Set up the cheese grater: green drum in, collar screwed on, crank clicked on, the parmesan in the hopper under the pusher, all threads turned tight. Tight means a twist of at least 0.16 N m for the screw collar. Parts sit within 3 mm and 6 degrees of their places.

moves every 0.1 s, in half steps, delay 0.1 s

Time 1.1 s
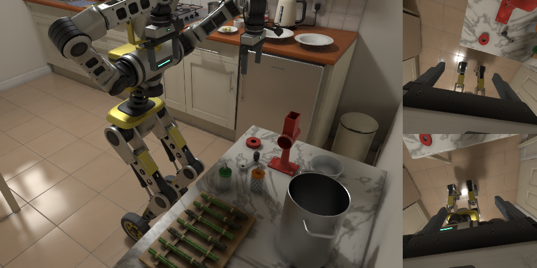C535 R470596491500600500445500417110e414560449 L547611515500600500445500417110e540569585

hold
B504500494
B515500479
B527499462
R503502495 L503502495 B534498452
L500502496 B533499455
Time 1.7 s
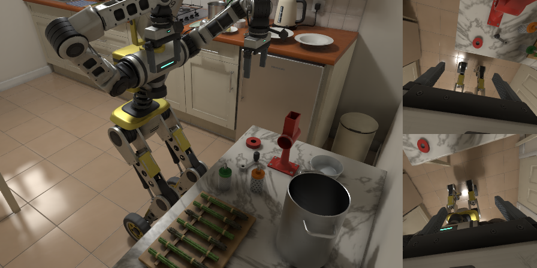C535 R472596484500600500439500421110e413560448 L550611502500600500439500421110e546569576

B524500468
B511500488
L500498504 B507499509
B513500529
R504500500 L503502502 B523501546
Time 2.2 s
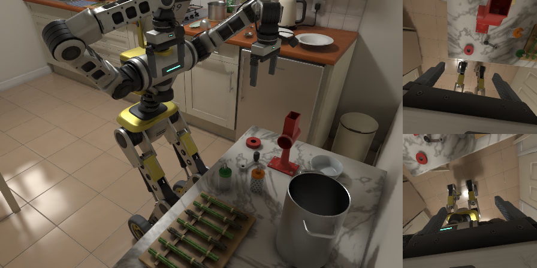C535 R475596477500600500434500425110e413560443 L554610490500600500434500425110e556569560

B531502558
L503500502 B534502563
B533502560
R500500500 B528501552
B521501538
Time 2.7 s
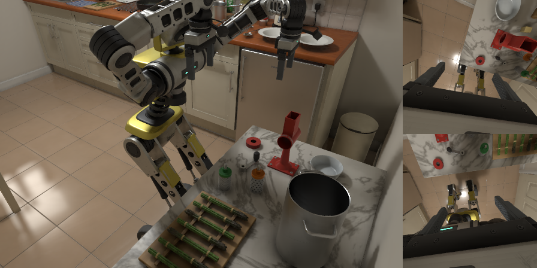C535 R503596473500600500452500412110e447560428 L577611504500600500452500412110e563569572

B511500520
L497498498
R496500500
hold
hold
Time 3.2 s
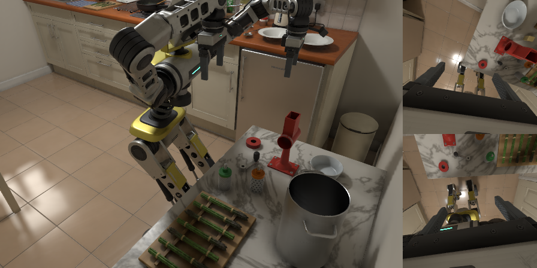C535 R509596473500600500457500410110e460560425 L582610507500600500456500410110e565569576

hold
hold
R508510491500508500460
R517522480500518500460
R530538462500522500460
R543554447500520500478
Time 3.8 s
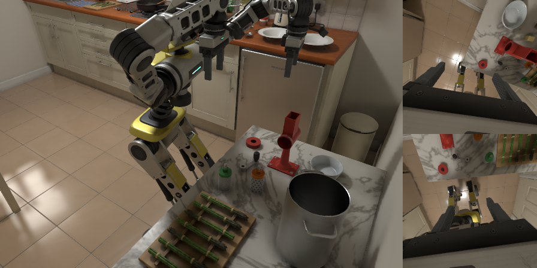C535 R511598471500600500451500413070e460561424 L582611507500600500456500410110e565569576

R550564439500520500500e512528477
R552566436500522500500e511528478
R553566434500520500500e515528479
R555566435500520500500
R553568434498520499500
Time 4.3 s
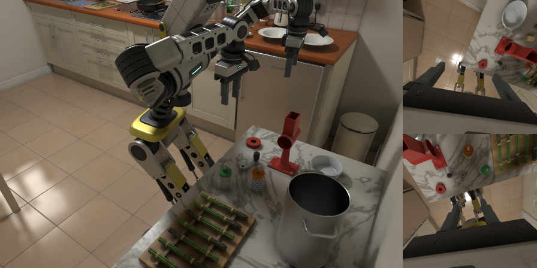C535 R524615455499600500435500424048e464569417 L582611507500600500456500410110e565569576

R553568434498522499500
R552570436499522497500
R553570438499520497500e527524490
R548570443500520500500e529520494
R542568448500520500500e531530491
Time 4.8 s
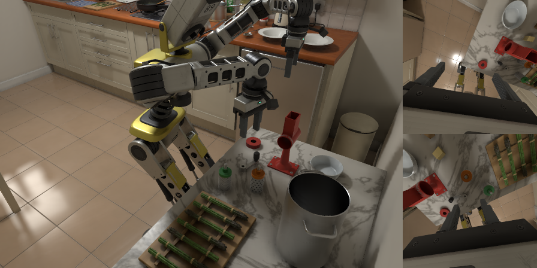C535 R538634438500600500421500438048e470577413 L582611507500600500456500410110e565569576

R530554465498522499500e522534487
R516536481499520497500e512526491
R506516494499512497500
hold
R502500501
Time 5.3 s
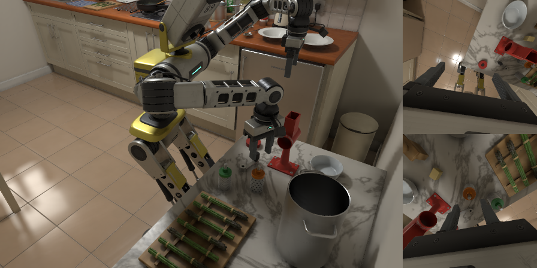C535 R545646429500600500412500452048e475583411 L582611507500600500457500410110e565569576

hold
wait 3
R500510500
R500524500
R500544500
R499558502
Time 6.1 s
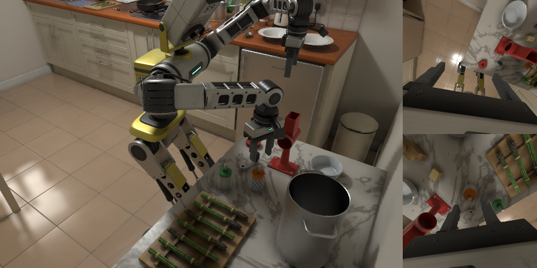C535 R545648429500600500412500453048e476584410 L582611507500600500456500410110e565569576

R497556501
R500546500
R500532500e509524493
R500522500e504522493
hold
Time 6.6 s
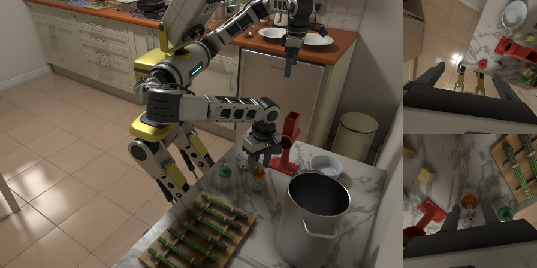C535 R545661430500600500412500453048e478590409 L582611507500600500456500410110e565569576

R500502500
hold
R500500500502500501460
R500500500502500501460
R500500500499500502460
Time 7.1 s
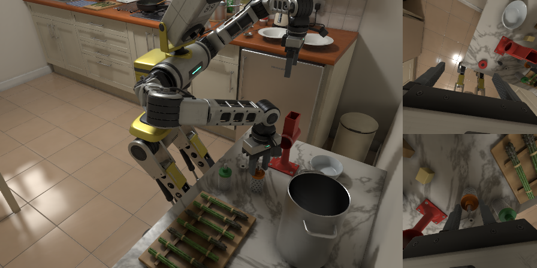C535 R545663430500600501412500453025e478591408 L582611507500600500456500410110e565569576

hold
R500500500
hold
hold
R500484500
R498468503
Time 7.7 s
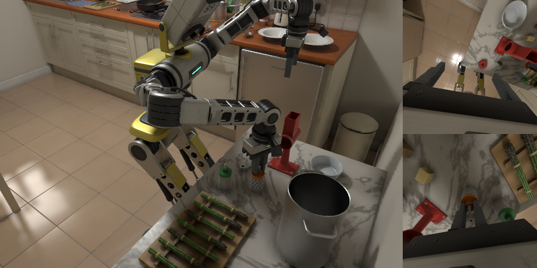C535 R545662430499600500412499453017e478590408 L582611507500600500456500410110e565569576

R491460523
R481460544
R470462570501500498500
R460468590
R456474602e507468516
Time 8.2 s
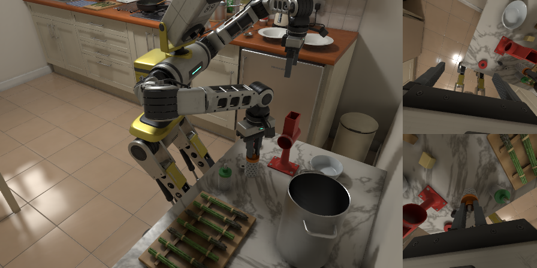C535 R540652441500600500412500453017e476587409 L582611507500600500456500410110e565569576

R455482606e517464522
R457490600e523468523
R462498587e526474523
R473510561e524484519
R487518534
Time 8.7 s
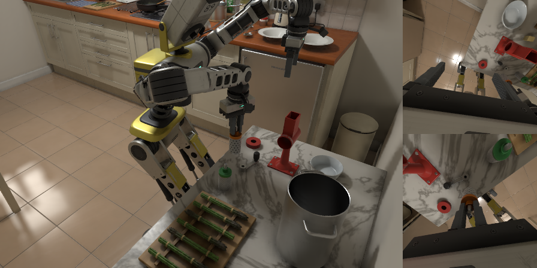C535 R529649467500600500412500452017e480578414 L582611507500600500456500410110e565569576

R496512514
R498504503
hold
hold
R502516501
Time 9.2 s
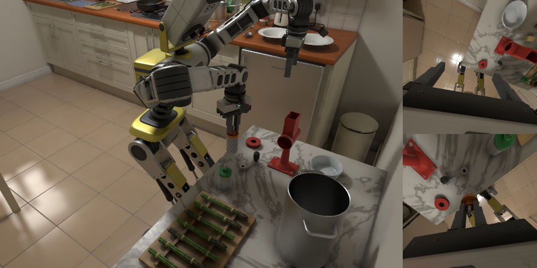C535 R528651470500600500412500453017e483578416 L582611507500600500456500410110e565569576

R502534501
R500544500
R500542500
R500534500
R500524500500500500531
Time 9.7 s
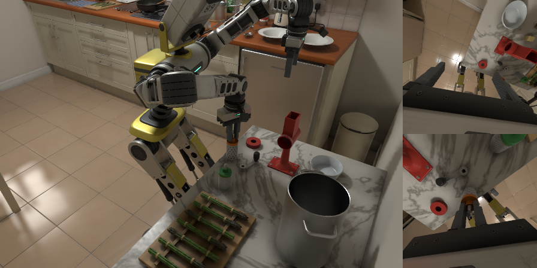C535 R528661470500600500412500453017e486581416 L582611507500600500456500410110e565569576

R500512500
hold
hold
hold
hold
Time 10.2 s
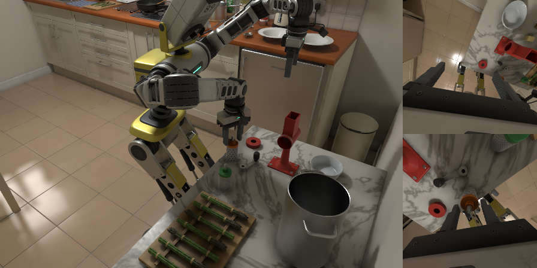C535 R528663470500600500412500453048e488582415 L582611507500600500456500410110e565569576

hold
R500486500
R500472500
R499456497500502500500e480478502
R498448492500506500500
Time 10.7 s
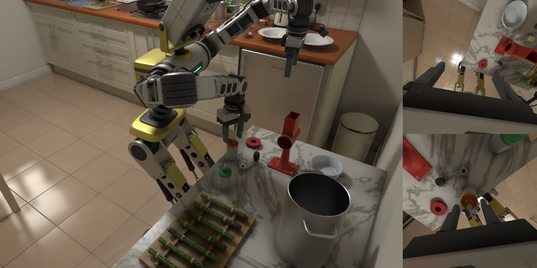C535 R528659470500600500412500453048e486582415 L582611507500600500456500410110e565569576

R493450473500514500500
R487458451500522500500
R482464429500526500500
R479468413500524500500
R477474405500524500500e415528475
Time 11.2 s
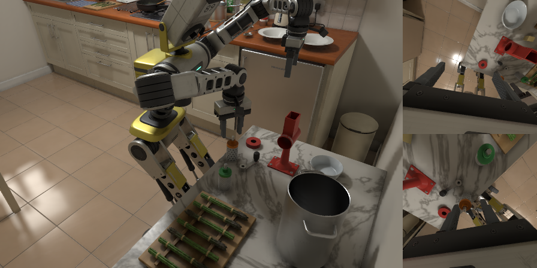C535 R524646455501600501405501470048e468582409 L582611507500600500456500410110e565569576

R476480404499524502500e419528480
R478488412499524502500
R482498424497524501500
R488510449497524501500
R495516474498524499500
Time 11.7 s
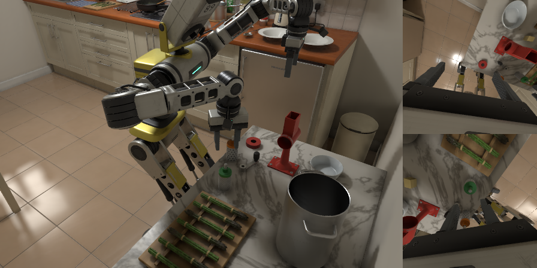C535 R519644435501600501400501490048e453589406 L582611507500600500456500410110e565569576

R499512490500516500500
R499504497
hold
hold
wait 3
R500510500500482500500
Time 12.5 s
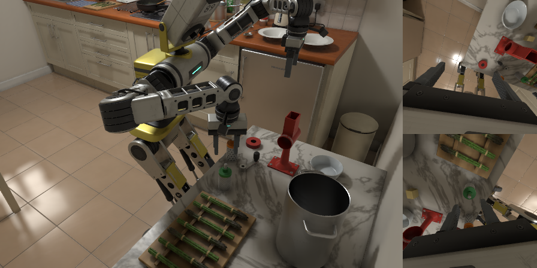C535 R518646433501600500400501500048e451591405 L582611507500600500456500410110e565569576

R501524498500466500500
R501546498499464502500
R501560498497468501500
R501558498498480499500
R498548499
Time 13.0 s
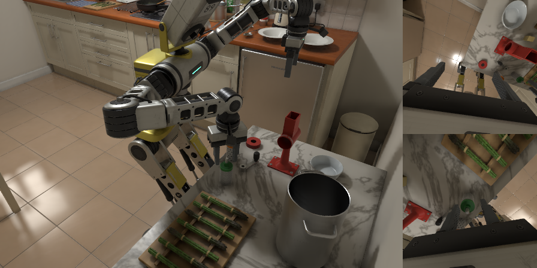C535 R519657432500600499404500472048e453595404 L582611507500600500456500410110e565569576

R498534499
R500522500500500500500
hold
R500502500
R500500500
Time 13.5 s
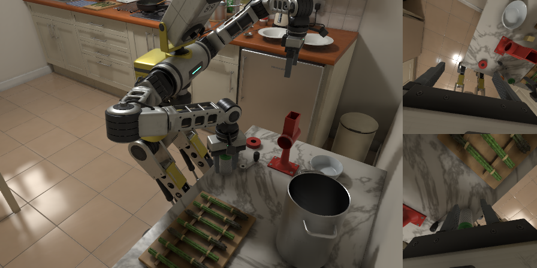C535 R519663432500600499404500472048e453597404 L582611507500600500456500410110e565569576

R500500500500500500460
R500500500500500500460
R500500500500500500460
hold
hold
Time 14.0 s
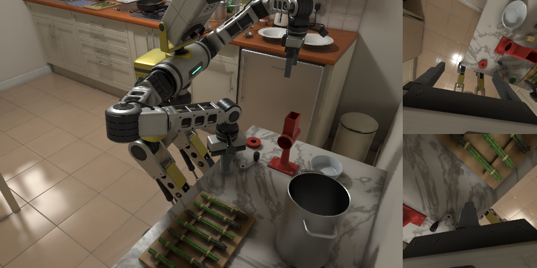C535 R519663432500600499404500472000e453597404 L582611507500600500456500410110e565569576

hold
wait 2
R501488510500528500540
R503472523502554501540
R507448544500564500540
R509432559500566500518
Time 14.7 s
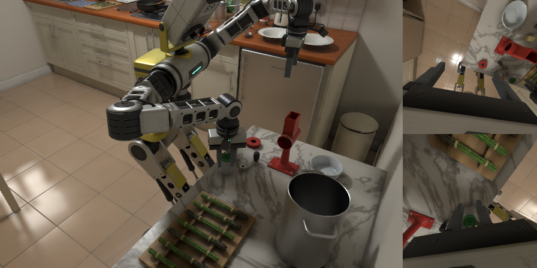C535 R519659436500600500400500497040e454596404 L582611507500600500456500410110e565569576

R508430565500566500500
R508442561502564501500
R507466544502564501500e523460516
R504490525500562500500e513472513
R500500512500540500500e504488505
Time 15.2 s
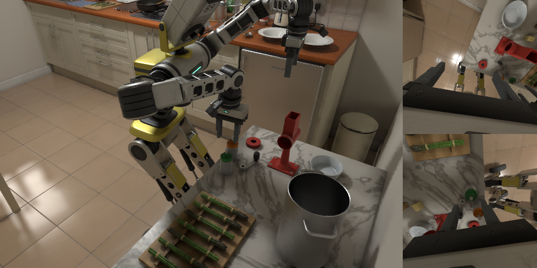C535 R521644450500600500416500554048e462584408 L582611507500600500456500410110e565569576

Re500498500
hold
hold
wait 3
R500512500500494500500
R500526500500490500500
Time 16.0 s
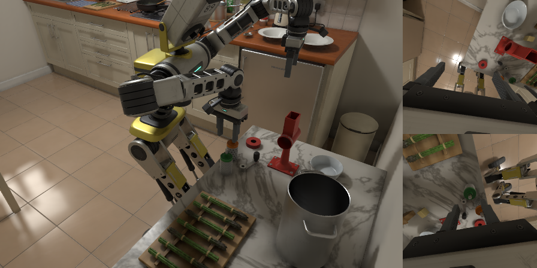C535 R521645451500600500423500564048e463583409 L582611507500600500456500410110e565569576

R500548500500488500500
R502564501501488498500
R501562503
R499550502e513510498
R500534500498498499500
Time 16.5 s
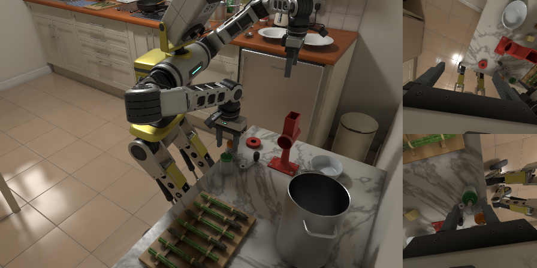C535 R521657451500600501418500557048e466588407 L582611507500600500456500410110e565569576

R500522500
R500512500500500500500
hold
hold
R500500500500500500460
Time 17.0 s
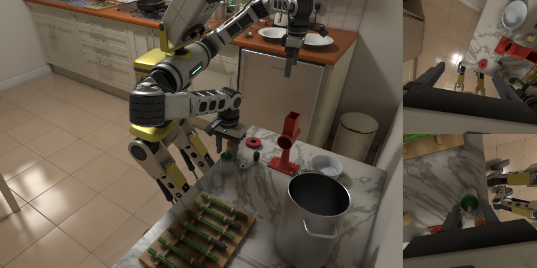C535 R521663451500600500417500556048e468588407 L582611507500600500456500410110e565569576

R500500500500500500460
R500500500500500500463
hold
hold
hold
R500484500
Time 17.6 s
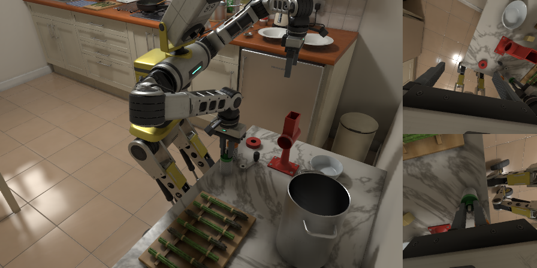C535 R521663451500600500417500556018e468588407 L582611507500600500456500410110e565569576

R503470499501500498500
R510460494512502488500
R519460488524504479500
R525462478529504475500
R530466473529504475500
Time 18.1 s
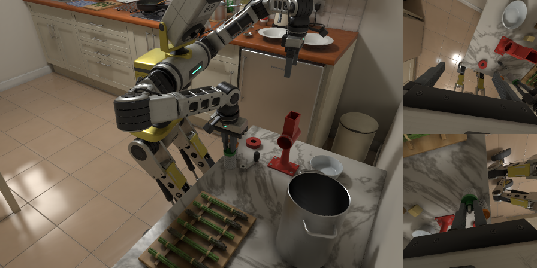C535 R524654449511599512418502558018e459591405 L582611507500600500456500410110e565569576

R532470473529504475500
R534472471529502475500
R534472471529502475500
R534472471529504475500
R535472469529504475500
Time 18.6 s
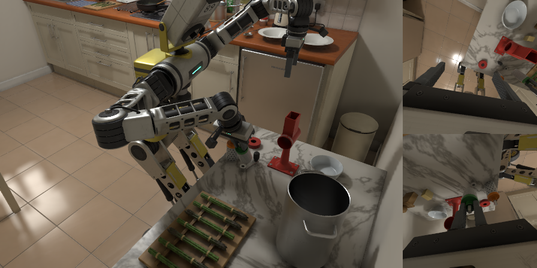C535 R533646442533587536421505561018e445601404 L582611507500600500456500410110e565569576

R533474468528504477500
R534476467528502477500
R534478467530502476500
R534482467530502476500
R533486464530502476500
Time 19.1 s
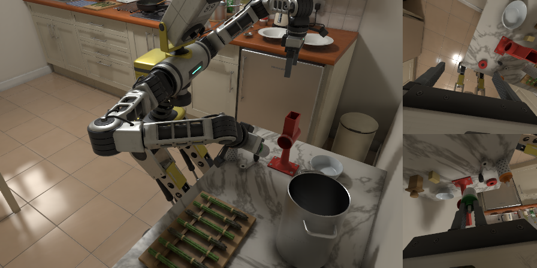C535 R543639432553562558424505565018e441607404 L582611507500600500456500410110e565569576

R531500467530502476500
R527516474530502476500
R518528485528502477500
R508536498528502477500
R508538507530502476500e514520499
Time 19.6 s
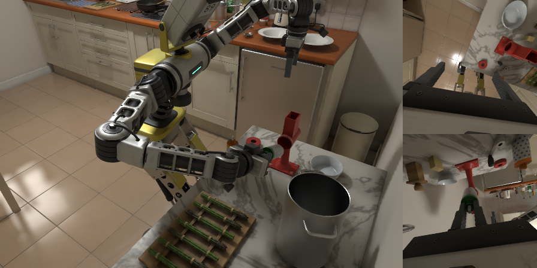C535 R548643426564534569426503567018e444611403 L582611507500600500456500410110e565569576

R512536512530500476500e526518495
R516522516530500476500
R518510517529502478500
R512502512518502485500
hold
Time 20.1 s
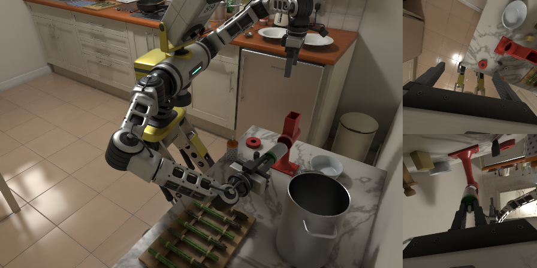C535 R552650430568500573427500568018e451618402 L582611507500600500456500410110e565569576

hold
hold
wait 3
R503500507499500497500
R508500514496498495500
R511500516494498494500
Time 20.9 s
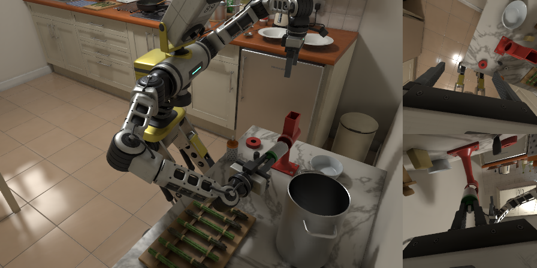C535 R552650430568499573427501568018e451618402 L582611507500600500456500410110e565569576

R511500516495500492500
R510500515
R507500511
R505498508
R504500505
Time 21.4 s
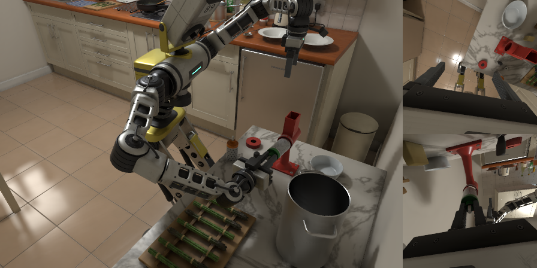C535 R555650434568499573427507568018e453618402 L582611507500600500456500410110e565569576

R502500504
R498500503
R497500505
R497500505
R498500503500498500500
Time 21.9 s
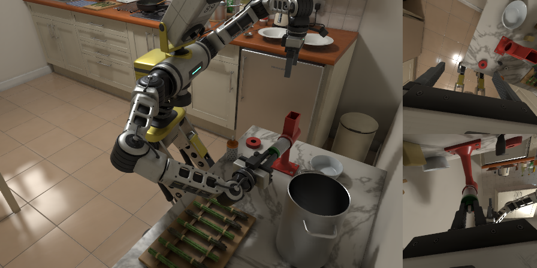C535 R555650435568499573427506568018e453618402 L582611507500600500456500410110e565569576

R500500504500496500500
R504498505500492500500
R507498504500490500500
R510498503499488502500
R511500504500488500500
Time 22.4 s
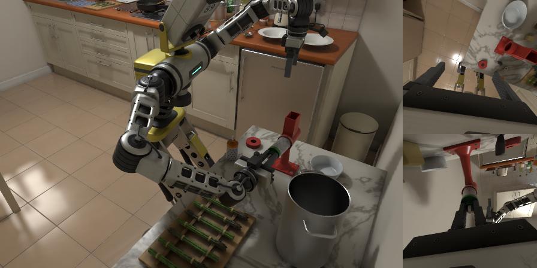C535 R556650436566499576425506565018e456618402 L582611507500600500456500410110e565569576

R513500505500488500500
R513500505500490500500
R517500515
R521500527e522496502
R527500537500500500500
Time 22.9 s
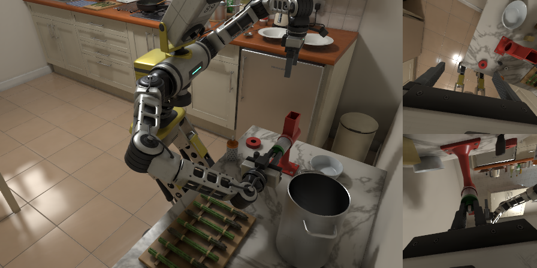C535 R560650438558500581419506558018e463619402 L582611507500600500456500410110e565569576

R529500541
R528500540
R523498535
R518500525
R511500516
